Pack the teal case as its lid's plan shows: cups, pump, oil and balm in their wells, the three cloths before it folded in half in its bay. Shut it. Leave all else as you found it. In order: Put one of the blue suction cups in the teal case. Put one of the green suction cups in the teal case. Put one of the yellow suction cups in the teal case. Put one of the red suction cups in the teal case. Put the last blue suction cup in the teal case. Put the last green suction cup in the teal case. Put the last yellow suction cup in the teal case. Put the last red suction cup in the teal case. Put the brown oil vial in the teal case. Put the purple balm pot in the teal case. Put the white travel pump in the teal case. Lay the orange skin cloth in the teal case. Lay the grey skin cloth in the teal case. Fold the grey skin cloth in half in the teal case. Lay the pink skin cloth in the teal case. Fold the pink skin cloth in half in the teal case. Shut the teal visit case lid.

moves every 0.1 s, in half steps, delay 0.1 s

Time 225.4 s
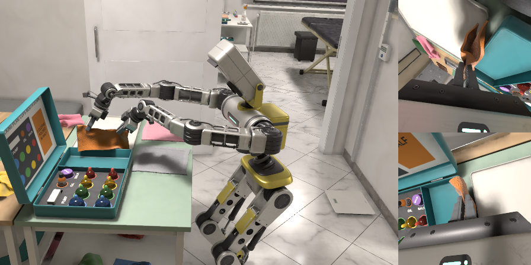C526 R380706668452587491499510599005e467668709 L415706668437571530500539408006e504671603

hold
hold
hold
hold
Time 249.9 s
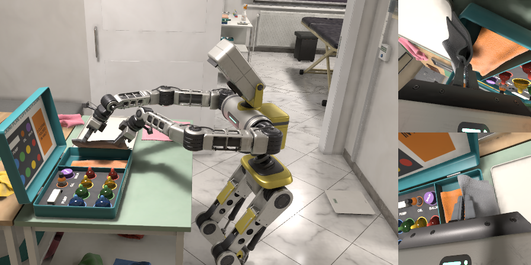C526 R380713648445583488498514599004e467672698 L416713648438576520501526403006e504672589

R500522468 L500524468494500500500e500516481
R500522470497500503500 L500522470494500500500
R500514481 L500514481
L502504494498500499500
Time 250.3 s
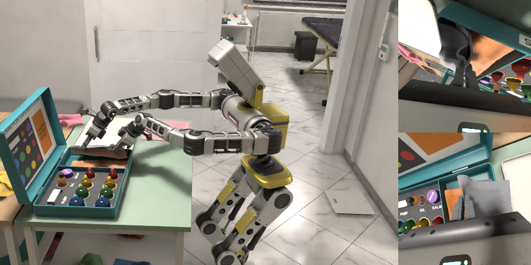C526 R380717642444582486498515599004e467674694 L416717642438577517501522402006e504674586

hold
L500498500
hold
hold
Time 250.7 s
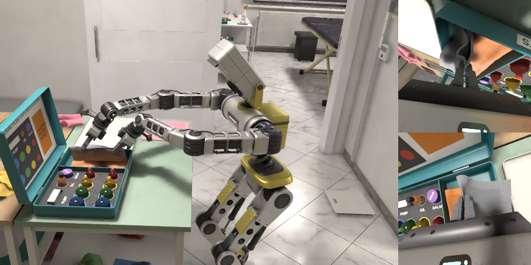C526 R380717642444582486498516599004e468674694 L416717642438577517501522402006e504674586

hold
hold
R498500499
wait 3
R496506486497502501500 L500506489498500499500
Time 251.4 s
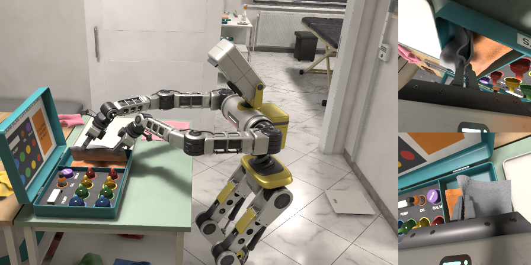C526 R380717642444582486498516599004e468674693 L416717642438577517501522402006e504674586

R495510473 L497512478496500501500
R495514466497502501500 L497516472496500501500
R497512467497502503500 L498514476496500499500
R496516475 L498516482
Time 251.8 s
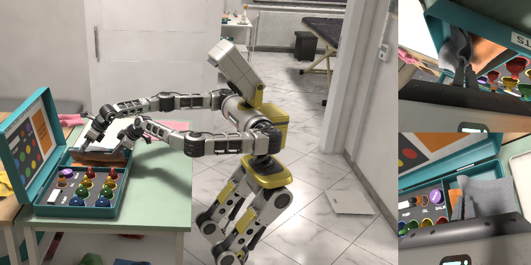C526 R379719637444581486499517599004e469675687 L415719638438577515501520402006e505675584

R496518482499500504500 L498518487497500501500
R498520482499500504500 L498520489
R497520484499500504500 L499520491
R497520490 L499518491
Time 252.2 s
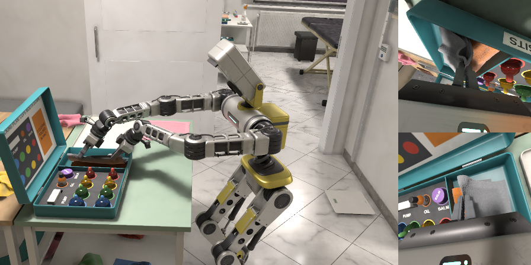C526 R378723632442580485500518598004e471678679 L415723635438577514501518402006e505678582

R499520497497500503500 L500518494497500501500
R500520500 L501518496
R499520502 L501516498
R498512499499500502500 L501510498
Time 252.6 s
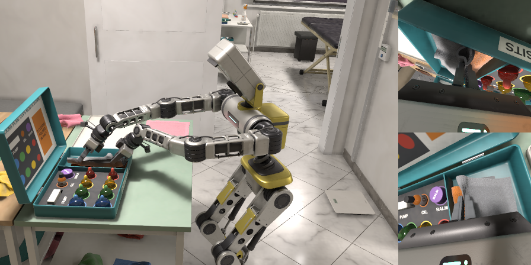C526 R378727631440579484499519598004e471680681 L415727634437577513500517402006e505679582

hold
hold
hold
hold
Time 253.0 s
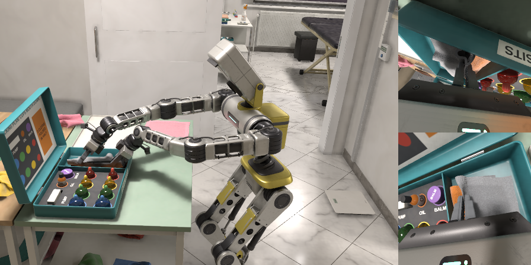C526 R378728631440578484499519598004e471680681 L415728634437577513501517402006e505680582

R499502497500500500511 L501502498497500501510
R499504496 L501504496499500502509
R500504494 L500502494500500500500
R499502496 L498502493
